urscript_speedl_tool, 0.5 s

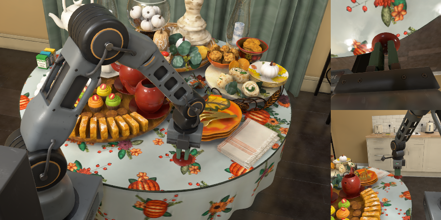R 91 773 778, 1 100 1, 98 -1 -18, 12. Camera 1634, 3 62 78, 100 -5 0

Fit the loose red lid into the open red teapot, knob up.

speedl(in_tool([0.053, -0.029, -0.214, 0.00, 0.00, 0.00]), a=5)
rq_move(255)
